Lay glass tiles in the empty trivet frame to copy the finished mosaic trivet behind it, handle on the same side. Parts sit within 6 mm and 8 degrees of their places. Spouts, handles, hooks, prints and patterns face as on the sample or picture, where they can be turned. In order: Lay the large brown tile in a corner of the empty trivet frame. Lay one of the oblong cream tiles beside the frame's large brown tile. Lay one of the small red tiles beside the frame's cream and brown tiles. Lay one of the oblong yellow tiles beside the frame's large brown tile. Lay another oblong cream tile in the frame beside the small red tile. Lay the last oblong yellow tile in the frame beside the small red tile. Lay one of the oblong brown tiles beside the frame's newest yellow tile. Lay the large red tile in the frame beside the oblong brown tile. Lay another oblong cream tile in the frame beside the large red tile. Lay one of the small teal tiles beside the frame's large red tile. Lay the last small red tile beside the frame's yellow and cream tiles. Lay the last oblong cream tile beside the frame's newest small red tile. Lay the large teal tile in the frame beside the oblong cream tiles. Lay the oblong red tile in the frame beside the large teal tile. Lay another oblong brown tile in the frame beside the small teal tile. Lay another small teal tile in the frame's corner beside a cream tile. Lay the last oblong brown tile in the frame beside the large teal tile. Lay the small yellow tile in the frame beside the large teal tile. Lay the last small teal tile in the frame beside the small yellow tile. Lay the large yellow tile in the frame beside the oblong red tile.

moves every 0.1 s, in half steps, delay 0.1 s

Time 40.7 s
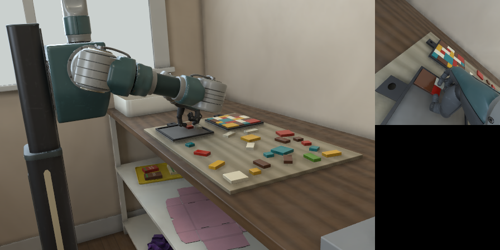C515 R498594595499600502592500539012t518527607i518566608m506544568r490542559l478541554e514547510

R499492497r500499501
R501484492500496500500m500500502r500499502l501499502e509484490
R503480471500484500500m500500504r500498503l501499503
R507480450500470500500t500500499i500500499m500500505r500498503
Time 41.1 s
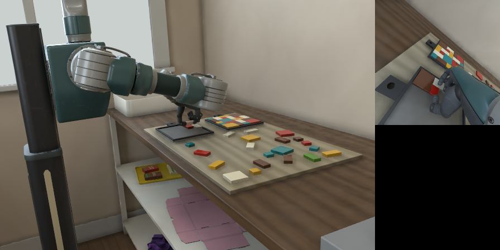C515 R498592594499600502591500541015t517526607i517568608m506544569r490541561l479540556e514546510

R511484424500458500500r500499503l500499502
R515486406501448498500m500500502l500500502e538474367
R517490392501440498500m500500501r500500502e529470343
R519492388498436499500e516464331
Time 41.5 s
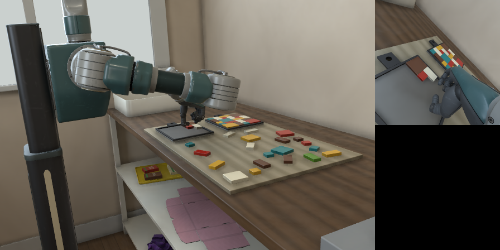C515 R501589578499600501574500567015t517526606i517568607m506544573r490540564l479539559e521541491

R517494386498436499500m500500501r500500501e498462327
R517496388498436499500e481458335
R517498388500434500500e465452340
R519500388500434500500e452452353
